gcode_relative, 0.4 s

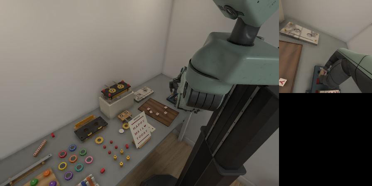R -47 -664 109, -6 21 -98, 32 -92 -22, 9, tips 20 36 148, 21 74 150, 8 54 75, -13 52 67. Base. Camera 328 411 931, -5 -79 -62, -100 2 5

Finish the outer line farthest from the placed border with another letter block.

G91 G1 X-28.5 Y1.9 Z-13.9 A-5.8 B-1.6 C21.5 S0.0
